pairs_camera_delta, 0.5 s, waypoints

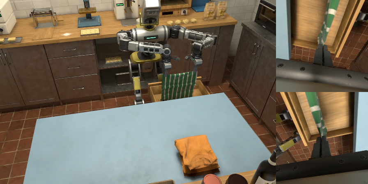R 203 -128 1757, 2 78 62, 18 61 -77, 2. L 428 -158 1786, 3 79 62, -19 -60 78, 2. Base. Camera 1932, -2 -79 -62

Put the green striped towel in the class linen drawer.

R: position x=+23 y=+147 z=-26 rotation rx=-0.1 ry=+0.1 rz=+0.0 grip=-2 | L: position x=+23 y=+148 z=-26 rotation rx=+0.6 ry=-0.2 rz=+0.3 grip=-1 | base forward=+0 left=+0 turn_left=+0.0
